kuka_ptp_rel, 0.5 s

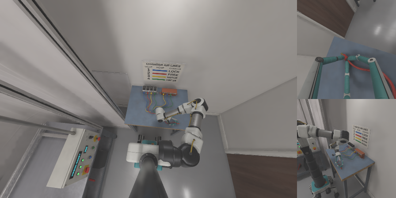R joints 79 27 -133 119 73 -100 23, 330 -289 17, -14 -73 -67, 12 66 -74, 11, tips 0 -14 200, 9 7 198, -8 7 198. Torso joints 506. Base. Camera 39 -1 1151, 44 4 -89, 9 -100 0

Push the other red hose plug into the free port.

PTP_REL {A1 3.84, A2 1.87, A3 1.96, A4 4.17, A5 2.99, A6 -2.62, A7 -0.17}
GRIP(0.0)
